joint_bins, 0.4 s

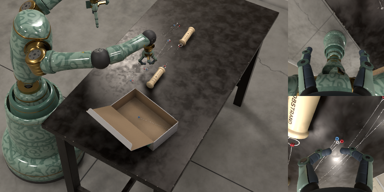R joints 117 25 -109 55 108 -87 -146, 566 -168 28, 0 0 -100, -99 13 0, 13, tips 0 -13 84, 0 12 85. L joints 128 17 -71 94 -63 113 -3, 358 -1 208, 0 0 -100, 0 -100 0, 83, tips 0 50 96, 0 -49 97. Torso joints 154. Camera 150 -1527 1477, 19 62 -76, 97 -25 3

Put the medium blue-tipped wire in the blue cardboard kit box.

121 137 127 138 123 136 129 40 128 128 128 128 128 128 128 128 128 128 128 128 128 255 128 128 128 128 128 128 128
